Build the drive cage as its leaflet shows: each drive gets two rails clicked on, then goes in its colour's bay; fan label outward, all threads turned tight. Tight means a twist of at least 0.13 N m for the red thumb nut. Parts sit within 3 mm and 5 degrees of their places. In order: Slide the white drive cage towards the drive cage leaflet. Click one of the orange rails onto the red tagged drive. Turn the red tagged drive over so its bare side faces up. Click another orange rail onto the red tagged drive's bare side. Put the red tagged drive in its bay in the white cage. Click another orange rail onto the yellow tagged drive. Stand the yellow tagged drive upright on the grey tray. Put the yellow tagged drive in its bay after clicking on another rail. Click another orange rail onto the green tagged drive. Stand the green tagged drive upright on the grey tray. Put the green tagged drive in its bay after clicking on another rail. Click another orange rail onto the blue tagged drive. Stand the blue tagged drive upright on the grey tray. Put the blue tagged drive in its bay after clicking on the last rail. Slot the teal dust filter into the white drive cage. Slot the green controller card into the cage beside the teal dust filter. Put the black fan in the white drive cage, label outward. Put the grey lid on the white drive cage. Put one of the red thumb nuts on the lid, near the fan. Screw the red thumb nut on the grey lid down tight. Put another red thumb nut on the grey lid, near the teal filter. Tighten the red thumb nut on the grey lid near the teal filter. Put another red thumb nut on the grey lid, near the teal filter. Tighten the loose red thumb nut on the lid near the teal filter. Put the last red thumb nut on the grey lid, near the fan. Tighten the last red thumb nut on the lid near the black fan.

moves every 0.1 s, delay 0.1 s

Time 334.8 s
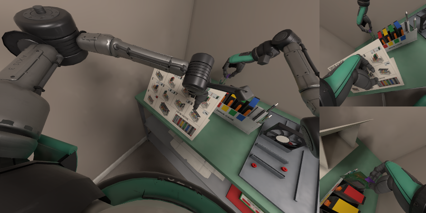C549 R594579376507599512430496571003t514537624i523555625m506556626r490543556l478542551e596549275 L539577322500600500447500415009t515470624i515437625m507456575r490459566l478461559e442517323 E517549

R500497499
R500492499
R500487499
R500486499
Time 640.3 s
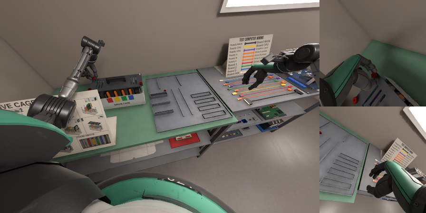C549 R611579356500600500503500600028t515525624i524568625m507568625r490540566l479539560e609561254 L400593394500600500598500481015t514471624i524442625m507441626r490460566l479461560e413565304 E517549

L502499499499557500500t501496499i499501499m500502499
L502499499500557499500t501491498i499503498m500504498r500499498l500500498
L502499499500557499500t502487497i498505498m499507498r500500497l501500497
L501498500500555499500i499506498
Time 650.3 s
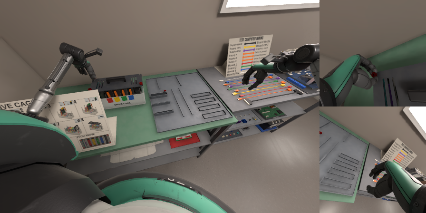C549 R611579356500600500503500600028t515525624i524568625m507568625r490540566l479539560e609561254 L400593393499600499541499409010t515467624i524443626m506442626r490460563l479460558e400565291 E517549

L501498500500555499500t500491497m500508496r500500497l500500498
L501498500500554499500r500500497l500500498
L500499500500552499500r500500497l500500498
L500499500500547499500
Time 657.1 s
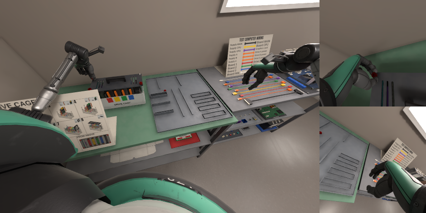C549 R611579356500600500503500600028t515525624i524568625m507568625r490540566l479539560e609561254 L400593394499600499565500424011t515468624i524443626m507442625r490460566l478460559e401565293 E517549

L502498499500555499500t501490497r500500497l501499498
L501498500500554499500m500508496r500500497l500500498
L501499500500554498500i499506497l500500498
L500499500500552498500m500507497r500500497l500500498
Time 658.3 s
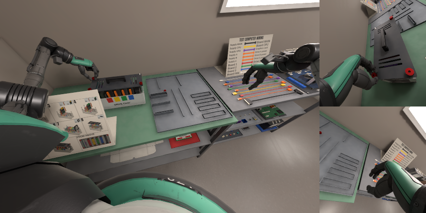C549 R611579356500600500503500600028t515525624i524568625m507568625r490540566l479539560e609561254 L401592394500600500416500446009t516468624i524445625m506443625r490458556l478458551e404550305 E517549

L500499500500498500500t501500500i501500500m500501500r500500501l500501501
Lt501501500i500499500m500499500
Lt501501500i500499500m500499500
L500499500500491500500t500502500i500498500m500498500
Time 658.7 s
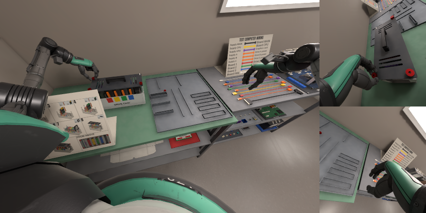C549 R611579356500600500503500600028t515525624i524568625m507568625r490540566l479539560e609561254 L401592394500600500417500444012t516470624i525444625m506443625r490458557l478459552e404551304 E517549

L500498500500475500500t500502500i500497500m500497500
L500498500500463500500t500505500i500491500m500493500r500502503l501501502
L501498500501455500500m500493500r500503503l501502503e483520466
L502498500501450500500t499501500r500501506l501501505e492521473
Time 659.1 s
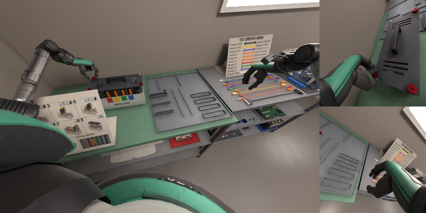C549 R611579356500600500503500600028t515525624i524568625m507568625r490540566l479539560e609561254 L400592394500600499447499415022t516474624i524438625m506437625r490460559l478460553e398556296 E517549

L501499500501447500500t499498500
L501500500501446500500r500500503l500501503
L500500501501445500500r500500502l500500502
L499500501500443500500r500500503l500500502
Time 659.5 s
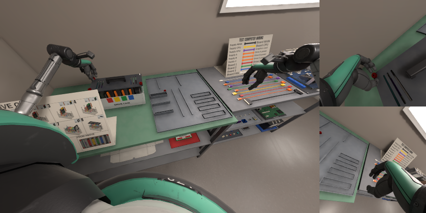C549 R611579356500600500503500600028t515525624i524568625m507568625r490540566l479539560e609561254 L400592393500600500524500403025t515473624i524434625m506434625r490461564l479461558e395563287 E517549

L499500501500442500500t500495500i500504500m501505500
L500500501500442500500
L500501501500443500500t500495500i499505500m500505500
L500501500499443500500t500496500i499505500m500505500
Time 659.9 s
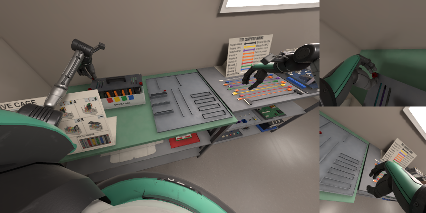C549 R611579356500600500503500600028t515525624i524568625m507568625r490540566l479539560e609561254 L400592394501600501589499455017t515469624i524437625m507438625r490460566l479461559e407566298 E517549

L501501499499458501500t500501500i500505500m500505500
L502500500499481501500i500505500m500505500
L501500500498510501500i500505500m500501499
L501500499498537500500i500505500
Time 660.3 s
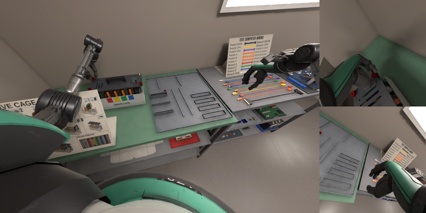C549 R611579356500600500503500600028t515525624i524568625m507568625r490540566l479539560e609561254 L400593394500600501600500499013t515470624i524443625m507440627r490460566l479461559e420562309 E517549

L501499498499553500500i500505500
L502498498499557500500t501495499i499502499m500504499r500499499
L503499499499558500500t501490497i498504497m499507498r500500498l500500498e461498464
L503499499500558499500t501486496i498507496m499508497r500500497l501500497
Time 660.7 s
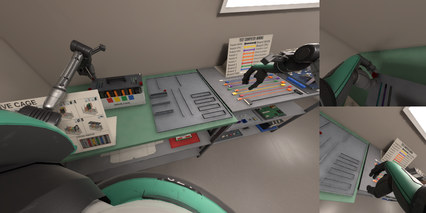C549 R611579356500600500503500600028t515525624i524568625m507568625r490540566l479539560e609561254 L400593394500600499571500430012t515469624i524444626m507440626r490460566l479461559e406567297 E517549

L503498499500557499500r500500497
L502498500500555499500t500489497r500500497l501499497
L501498500500554499500m500509496r500500497
L500498500500554499500i499505499r500500497l500500498
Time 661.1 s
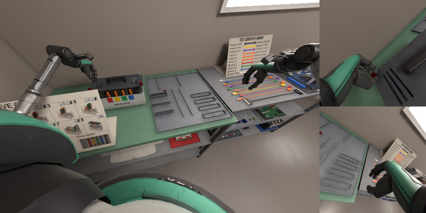C549 R611578356500600500503500600028t515525624i524568625m507568625r490540566l479539560e609561254 L400593393499600499495499400009t515467624i524446625m506441625r491460562l479460556e395563287 E517549

L500499500500551499500r500500497l500500498
L499499500500546499500
L499500500500542500500i499504498m500507497r499499497l500499498
L500499500500531500500
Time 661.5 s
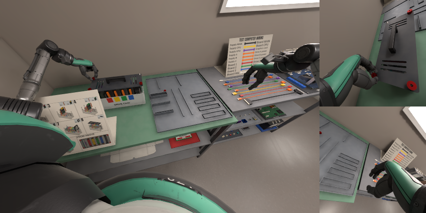C549 R611579356500600500503500600028t515525624i524568625m507568625r490540566l479539560e609561254 L400593394500600500429500430009t516468624i524445625m506442625r491460559l479460553e399557297 E517549

L500499500500514500500
Lt498488496r500499499l500499499
hold
Li498504499m500505498
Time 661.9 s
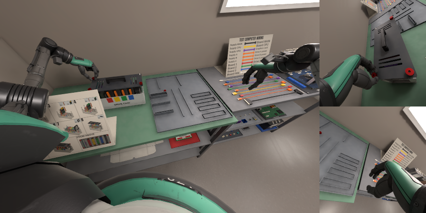C549 R611579356500600500503500600028t515525624i524568625m507568626r490540566l479539560e609561254 L401593394501600500416501445010t516468624i524445625m506443625r490459557l478459552e404551305 E517549

Lt499494499i499502500m500503499
L501499500500498500500t501500500i501500500m500500499r500501500l500501501
Lt500501500i501499500m500499500
L500500500t500501500m500498500
L500499500500490501500t500502500i500497500m500498500
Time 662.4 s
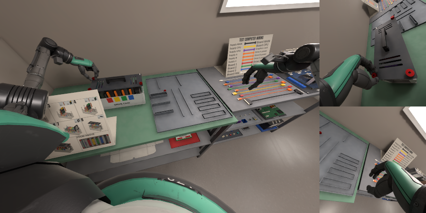C549 R611579356500600500503500600028t515525624i524568625m507568625r490540566l479539560e609561254 L401592394500600500417500444012t517470625i525444625m507442625r490459557l478459552e404551304 E517549

L500498500500473501500t500503500i500496500m500497500
L500498500500462500500t499505500i499491500m500493500r500500503l501501502
L501498499501455499500t499503500r500501504l501501504e482517468
L502499500501450499500t499500500r500499505l500501503e494521474
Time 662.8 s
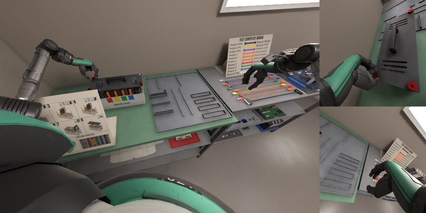C549 R611579356500600500503500600028t515525624i524568625m507568625r490540566l479539560e609561254 L400592394499600499441499419020t516473625i525440625m507438625r490460558l478460553e398557295 E517549

L501499500501446500500t499498500r500500505
L501500500501444500500i500499500l500500502e507515496
L500500501501443500500
L499500501500442500500t500497500i500502500m500502500r500500502l501500504
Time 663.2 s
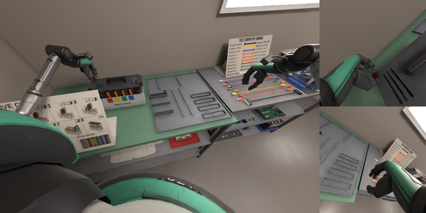C549 R611579356500600500503500600028t515525624i524568625m507568625r490540566l479539560e609561254 L400592393500600500517500401025t515473625i524434625m507434625r490460564l478461556e397565288 E517549

L499500501500442500500t500494500i500505500m500505500
L500500501500442500500i500505500
L500501501499442500500t500495500i500506500m500505500
L500501501499444500500t500499500i500506500m500505500
